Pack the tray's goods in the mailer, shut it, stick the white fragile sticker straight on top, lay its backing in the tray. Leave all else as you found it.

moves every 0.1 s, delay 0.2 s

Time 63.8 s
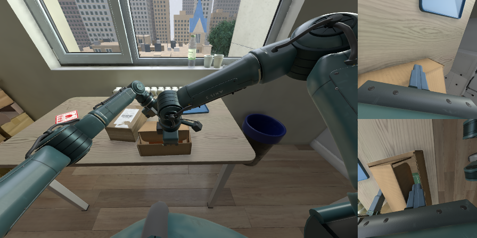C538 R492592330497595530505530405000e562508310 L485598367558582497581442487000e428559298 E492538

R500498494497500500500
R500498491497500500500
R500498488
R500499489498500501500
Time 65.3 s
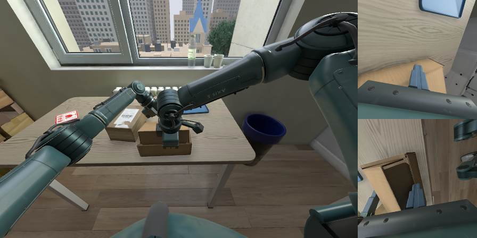C538 R492592325497597524505524403000e563508309 L486598367558581497581442487000e428559298 E492538

R499482499499500499500
R497464500498500499500
R496458503498500499500
R495465508497501499500
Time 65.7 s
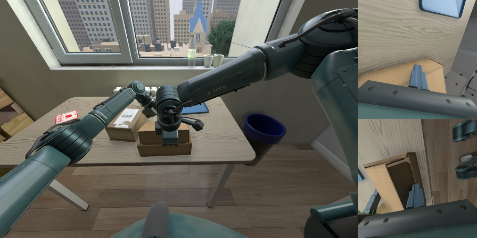C538 R492589324497597523505524403000e563507309 L485598367558581496581442487000e428559298 E492538

R491478520498501499500
R488492528e486503503
R490509523e486507505
R494520511
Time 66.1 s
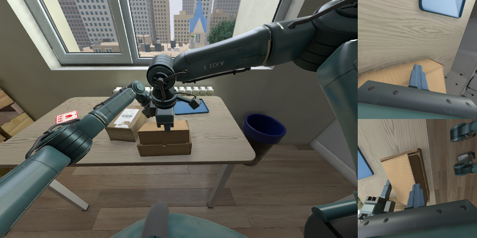C538 R488574330499598520504521402000e562503307 L485598367558582497581442487000e428559298 E492538

R497523502
R499521497
R500522496
R500520496
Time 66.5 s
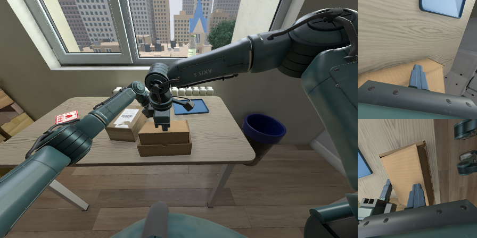C538 R486581334499598520504520402000e558506309 L485598367558582497581442487000e428559298 E492538

R500519496
R500517497
R500515498
R500512499
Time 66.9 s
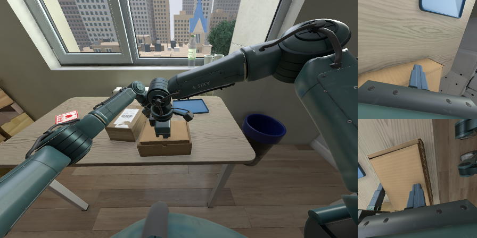C538 R486589333499598521504521402000e557510311 L485598367558582497581442487000e428559298 E492538

R500507500
R500503500
hold
hold
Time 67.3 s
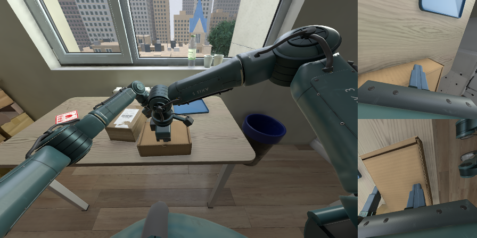C538 R486593332499598521504521402000e556512312 L485598367558582497581442487000e428559298 E492538

R505489501503500500500 L500484500
R511476503507500500500 L498469498
R519471505512500500500 L489465490500498500500
R524475506516500500500e521474484 L478473479500497501500
R525478508518500501500e520475483 L469480472500496502500
